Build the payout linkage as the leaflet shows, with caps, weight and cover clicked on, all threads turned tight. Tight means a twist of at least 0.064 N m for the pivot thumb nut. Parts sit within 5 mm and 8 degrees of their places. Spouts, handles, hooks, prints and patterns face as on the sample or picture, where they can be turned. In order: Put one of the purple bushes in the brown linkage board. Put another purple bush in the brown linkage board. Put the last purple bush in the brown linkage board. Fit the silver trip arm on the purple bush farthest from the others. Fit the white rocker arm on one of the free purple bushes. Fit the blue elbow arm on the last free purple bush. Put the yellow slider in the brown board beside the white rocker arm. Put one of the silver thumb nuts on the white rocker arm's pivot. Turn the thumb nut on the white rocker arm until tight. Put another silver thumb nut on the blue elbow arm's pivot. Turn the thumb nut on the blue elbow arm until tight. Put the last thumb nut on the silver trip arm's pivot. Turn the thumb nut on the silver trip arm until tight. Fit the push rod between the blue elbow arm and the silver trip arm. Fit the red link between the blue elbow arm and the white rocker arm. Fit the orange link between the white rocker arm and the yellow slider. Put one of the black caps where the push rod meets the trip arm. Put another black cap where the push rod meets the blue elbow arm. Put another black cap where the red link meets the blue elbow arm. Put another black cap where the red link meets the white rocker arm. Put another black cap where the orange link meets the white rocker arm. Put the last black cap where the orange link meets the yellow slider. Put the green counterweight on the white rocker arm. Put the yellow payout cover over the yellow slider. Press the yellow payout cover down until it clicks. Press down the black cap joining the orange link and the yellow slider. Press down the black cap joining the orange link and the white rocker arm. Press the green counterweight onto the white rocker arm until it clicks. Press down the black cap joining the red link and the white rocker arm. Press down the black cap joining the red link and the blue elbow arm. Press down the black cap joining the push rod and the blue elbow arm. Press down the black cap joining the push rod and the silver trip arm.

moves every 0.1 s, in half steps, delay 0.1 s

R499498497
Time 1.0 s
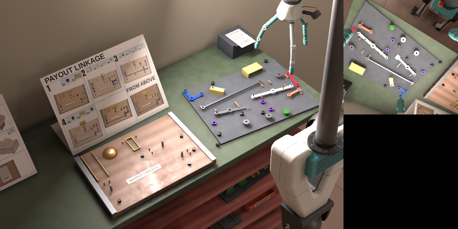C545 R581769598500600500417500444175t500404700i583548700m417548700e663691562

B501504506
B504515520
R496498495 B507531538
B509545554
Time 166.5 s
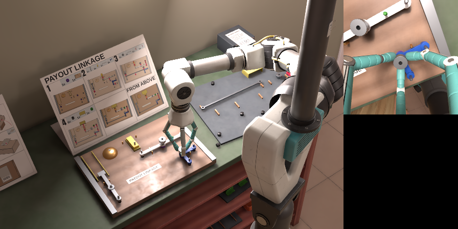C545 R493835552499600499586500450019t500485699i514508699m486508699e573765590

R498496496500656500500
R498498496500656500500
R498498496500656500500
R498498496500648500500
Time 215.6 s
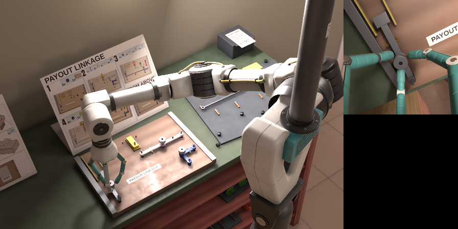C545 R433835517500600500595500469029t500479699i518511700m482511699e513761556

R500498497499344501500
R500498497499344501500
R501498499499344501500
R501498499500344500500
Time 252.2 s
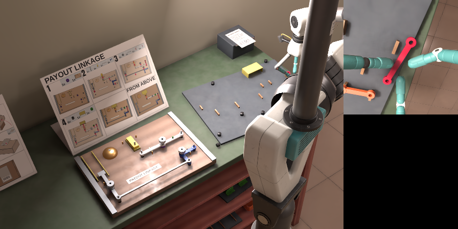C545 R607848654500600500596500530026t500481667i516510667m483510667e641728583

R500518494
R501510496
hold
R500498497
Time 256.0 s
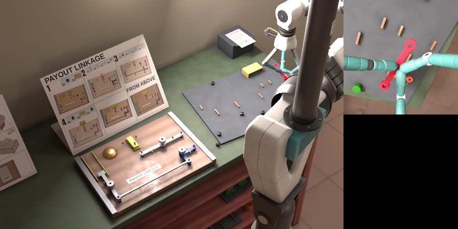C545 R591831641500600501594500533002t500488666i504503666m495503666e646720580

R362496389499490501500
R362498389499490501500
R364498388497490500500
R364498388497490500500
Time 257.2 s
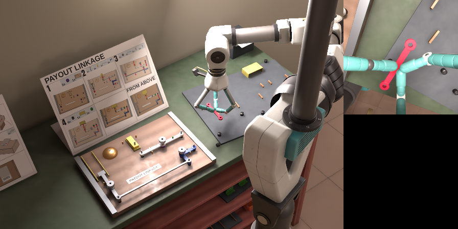C545 R521830586500600500587500549002t500488666i504503666m495503666e609748595

R396520412501492501500
R416530429
R443538452501494501500
R468538473
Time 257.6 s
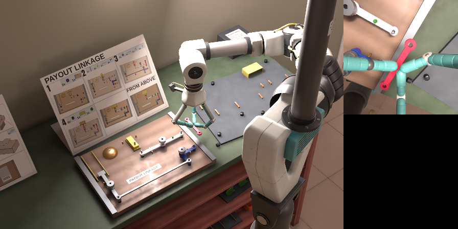C545 R502833571500600500585500553002t500488666i504503666m495503666e588757594

R488528486499496501500
R496514493
hold
hold
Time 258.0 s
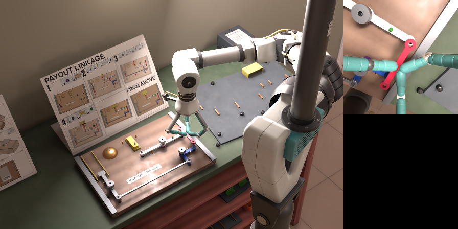C545 R498838568500600500584500555002t500488666i504503666m495503666e583761593

hold
R501498499
Re502490504
hold
hold
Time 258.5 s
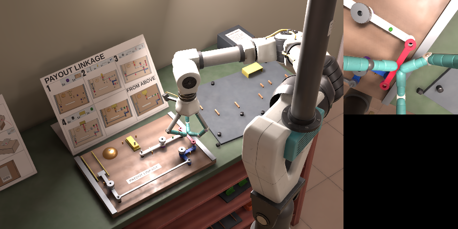C545 R498838568499600500584501555002t500488666i504503666m495503666e584761593

R500500497494500500500
R503504500482502502500
R503508500477504503500
R503510500
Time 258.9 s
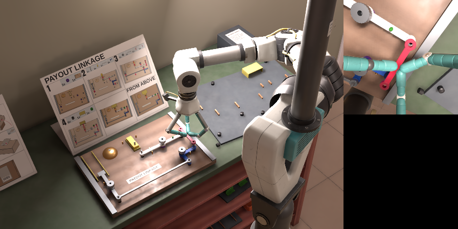C545 R498839568499600495584504554002t500488666i504503666m495503666e584760593

R503512497
R500512497500500503500
R500514497507500504500
R501514496510500507500
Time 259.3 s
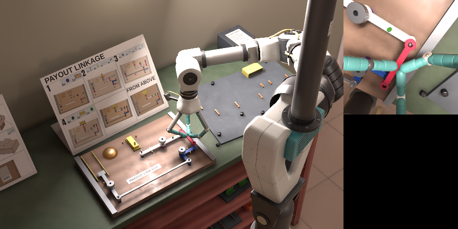C545 R499841567497599490584508553002t500488666i504503666m495503666e587761593

R501510496510500507500
hold
hold
hold
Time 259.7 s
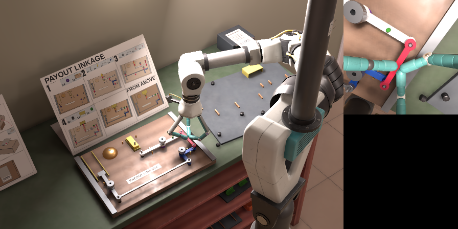C545 R498843568494600494584508553002t500488666i504503666m495503666e588761593

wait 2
R501498496
R503498497
hold
R501498499
hold
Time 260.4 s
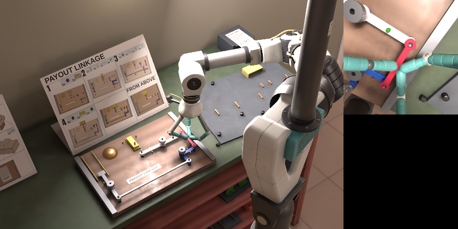C545 R499843568494600494584508553002t500488666i504503666m495503666e589761593

hold
R500502497503500500500
R501506496i486491490
R501506496t500508495i492494493m509495493
R501504496503500500500t500500499i503501498m498501498
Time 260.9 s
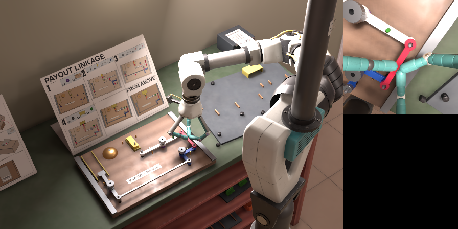C545 R499844568494600495584507554002t500488666i504503666m495503666e588761593

Rt500495502i511506501m490506501
Rt500494502i511506502m489506502
Rt500493503i508504502
hold
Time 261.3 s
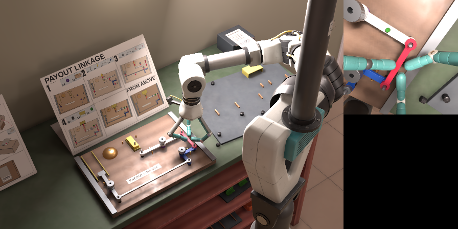C545 R499844568494600496584507554018t500483667i513508667m487508666e588761593

Rt500500501
R501494499t500501500
R501484499
R500468497
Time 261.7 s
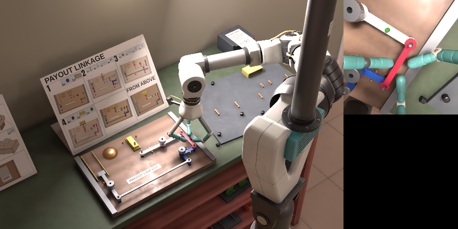C545 R499844568494600496584507554024t500481668i516509667m485509667e588762593

R499444499503500497500
R498426496504500493500
R497412494507500490500
R497412494507500490500
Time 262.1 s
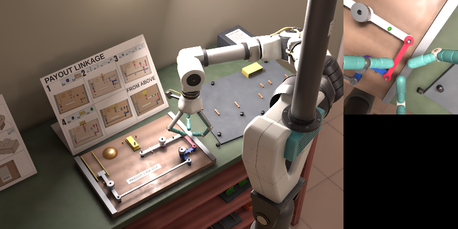C545 R499835568496600498584505554024t500481668i516509667m485509667e587759594

R498436496505500491500
R500464497
hold
hold
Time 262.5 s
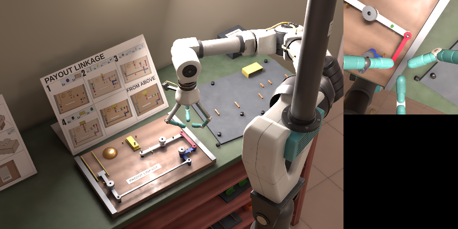C545 R499826568500600500584500554024t500481668i516509667m485509667e583755595

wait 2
Rt500497503i503502504m497501504
Rt500480518i516510519m484509519
Rt500453530i540523531m460523531
Rt500438524i549528525m451529525
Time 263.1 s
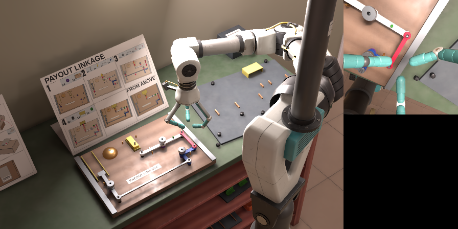C545 R499826568501600500584499554039t500473676i522513676m478513676e583755595

Rt500452509i540523510m460523510
Rt500477501i526515500m474515500
Rt500491500
hold
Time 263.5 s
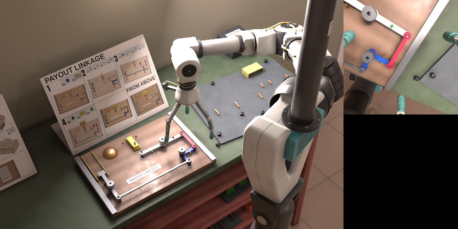C545 R499826568501600500584499554169t500407700i579545700m422545700e583755595

hold
R517488505500508500500t500506499i494497500m506496500
R537480519500518500500t500511499i490494500m511493500
R569480538500528500500t500511500i490494500m511494500
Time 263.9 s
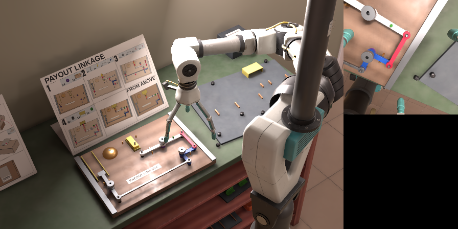C545 R500825568501600500585499552170t500408700i579546700m421545699e583755595

R596486552500536500500t500511500i490494500m510494500
R622494569500542500500t500512500i490494500m511494500
R638496578500548500500t500511500i490494500m511494500
R647498584500552500500t500512500i490494500m511494500
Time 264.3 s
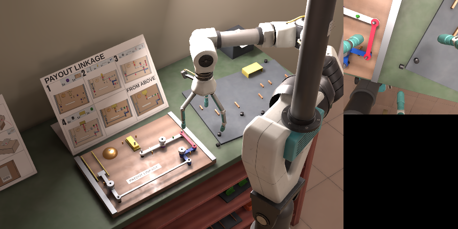C545 R516823578500600500594500534136t500425700i565537700m437537699e599750596

R648498585501556499500t500512500i490494500m511494500
R649498584501558499500t500512500i490494500m511494500
R648496585501560499500t500512500i490494500m511494500
R649496584500562500500t500512500i490494500m511494500
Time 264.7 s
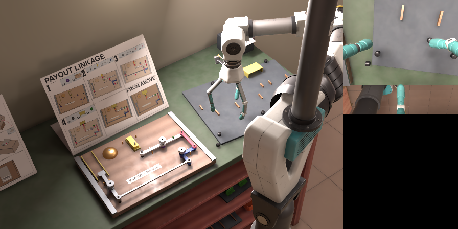C545 R540824592501600500600499502104t500441700i552530700m451529699e624739591

R649496584500564500500t500512500i490494500m510494500
R648496585500564500500t500512500i489494500m510494500
R648496585501562499500t500512500i489494500m510494500
R648498585501560499500t500512500i489494500m510494500
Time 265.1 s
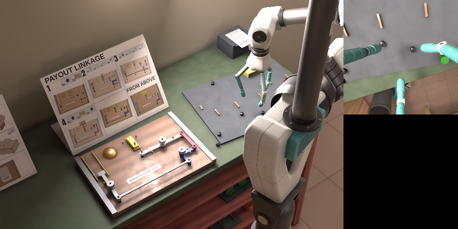C545 R565823606500600500594500467072t500458700i538522700m464521699e643723582

R648502585501560499500t500512500i489494500m510494500e547440453
R642512582500556500500t500512500i489494500m510494500
R634522577501554501500t500512500i489494500m510494500
R611538563501548501500t500512500i489494500m510494500
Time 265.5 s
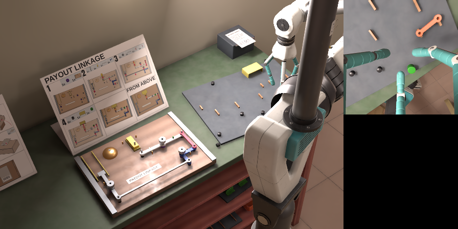C545 R586824619501600499580499440044t500472700i526515700m476514699e651711574

R588548547501544499500t500504499i495497499m504497499
R555552530501536499500t500512496i486492495m514492495
R530548515501530499500t500501500i499499500m501500500
R511532505501520499500t500507498i491495497m509495497
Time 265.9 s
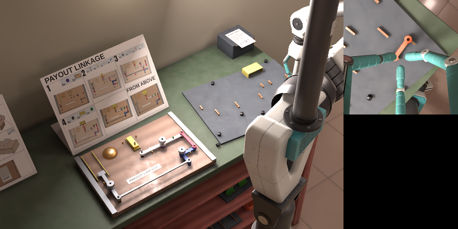C545 R603833629500600499560499420011t500488697i510506697m491505697e653710573

Rt500496502i504502503m495503503
hold
Ri505503502
hold
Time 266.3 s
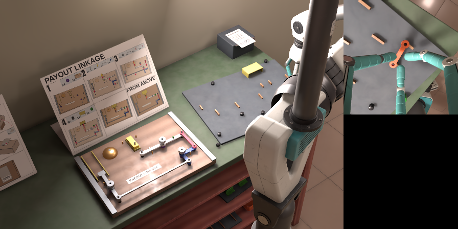C545 R604836630501600500555499416018t500484699i513508700m487508699e652712574

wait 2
R498508496501500501500
R498520496
R498530496
R500530497
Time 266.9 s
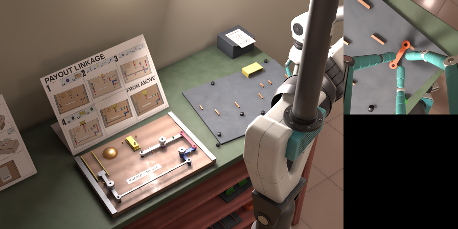C545 R604838630500600500555500416020t500484699i514508699m486508700e651712574

R499526499
R500518497
hold
hold
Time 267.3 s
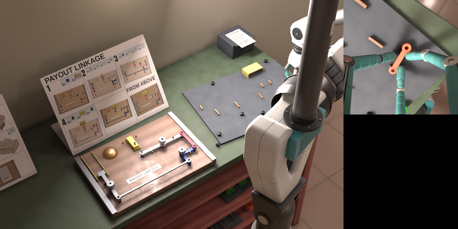C545 R604842630500600500555500416020t500484699i514508699m486508700e650714576

hold
R498498496t500503500i498499500m503498500
Rt500505500i496498500m505497500
Rt500505500i496498500
Rt500499500i496497500m505497500
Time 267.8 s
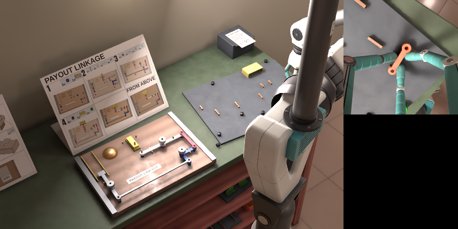C545 R604843630500600500555500416015t500487700i512507699m489507700e650714576

Rt500499500i496497500m500499500
Ri496497500
Ri495497500
Rt500503499i498498499m503498499
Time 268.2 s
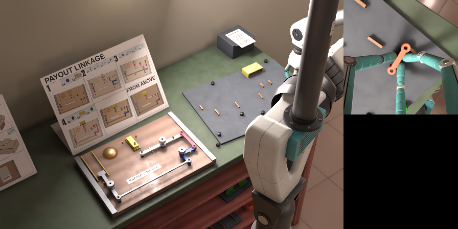C545 R604843630500600500555500416011t500485700i508505700m490506700e650714576

Rt500506498i496497497m507496497
hold
Ri496496498
Rm503497499
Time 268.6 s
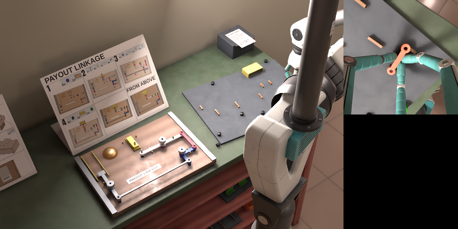C545 R604843630500600500555500416007t500486699i506505699m494505699e650714576

hold
hold
R500476497
R497454497
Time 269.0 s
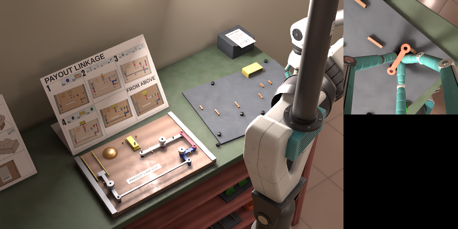C545 R604843630500600500555500416006t500486699i506505699m494505699e650714576

R484424491501494501500
R464406480500486500500
R427408464499478501500
R394424446499474501500
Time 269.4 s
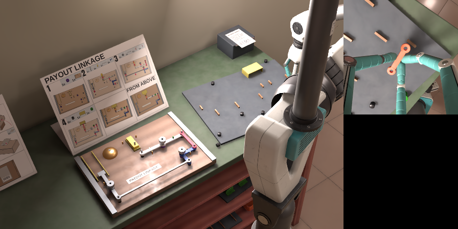C545 R602834629500600501557501418006t500486699i506505699m494505699e652710573

R365450433500470500500i497496499m502496499
R352472426500466500500
R345486425500464500500
R345494425500460500500
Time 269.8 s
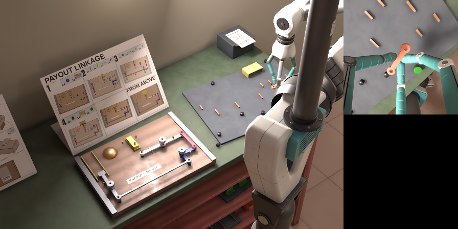C545 R582824619500600500570501428006t500486699i505505699m494504699e650712576

R345496425500458500500
R344498424500456500500
R345498422499454501500e402594554
R344496424499452501500e391588551
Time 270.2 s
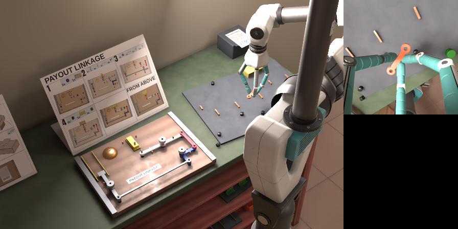C545 R557823608500600500585500447006t500486699i505504699m494504699e639727585

R346496424500452500500e378580547
R346496424500450500500e368576541
R346498424500450500500
R346498424501450501500
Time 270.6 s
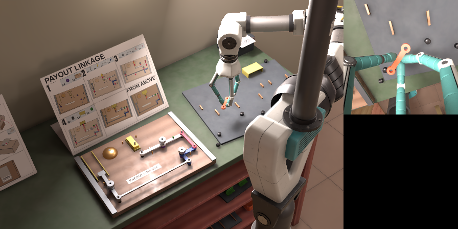C545 R534823597500600500595500468006t500486699i505504699m494504699e619741593

R346498424501450501500
R346496424501452501500i498495498m502497499
R345496425501452501500
R345496422501454501500
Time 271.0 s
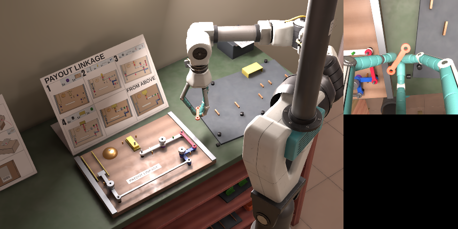C545 R506823584500600500600500500006t500486699i505504699m494504699e593752596

R346498424501456501500
R348498422500458500500
R354502428500460500500
R362506430501462501500
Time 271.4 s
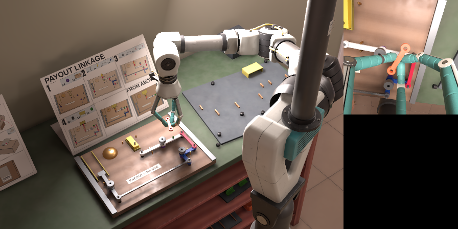C545 R480823571500600500597500525006t500486699i506504699m494504699e566756593

R382518441500466503500
R407528453500468503500
R440538468501472501500i496497499m504497499
R466536481501478501500
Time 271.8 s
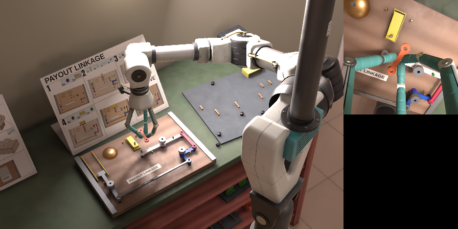C545 R459826562500600499589500545006t500486699i506504699m494504699e545757585

R486526489501486501500
hold
hold
hold
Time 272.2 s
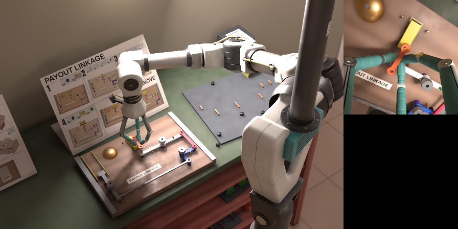C545 R455831559500600500584500554006t500486699i505505699m494505699e541758582

hold
R501500499493498499500
R501506501483494498500
R500510503476492496500
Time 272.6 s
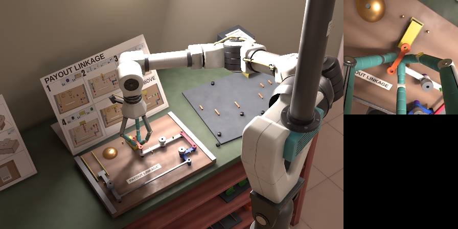C545 R455831559500600498584501554006t500486699i505505699m494505699e541758582

R501512501479494496500
R501512499i497495498
R500510497
R499508499
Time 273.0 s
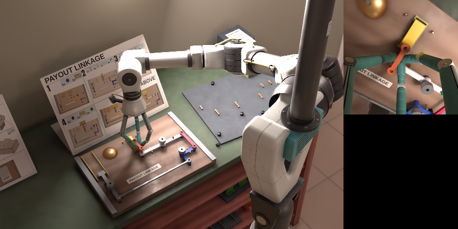C545 R455833559502599488582505556006t500486699i505504699m494505699e542760582

R499506499504500501500
R501506496510500507500
R504508493516500509500
R504508493517500511500
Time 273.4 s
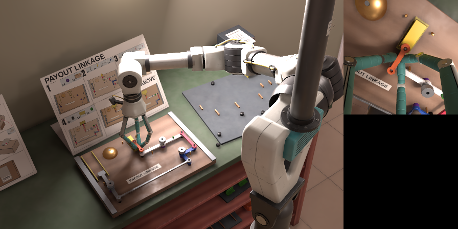C545 R455835559501600490582505557006t500486699i505504699m494504699e542760582

R503506494
hold
hold
Ri497497498
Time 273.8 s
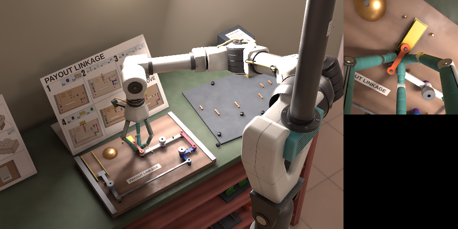C545 R455836559497600496582505557006t500486699i505504699m494504699e544761583

hold
hold
R500500497499502499500
R500504497500504497500
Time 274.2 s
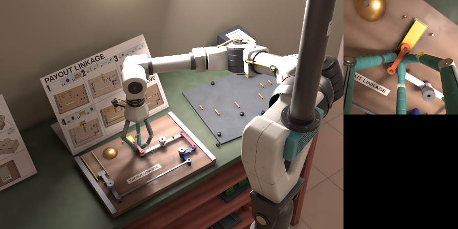C545 R455836559497600496582505557006t500486699i506504699m494505699e544761583

Rt500503499i500499499m500499499
Rt500499500i505502501m495502500
Rt500497500i509504501m491504500
Rt500497500i509504501m491504501
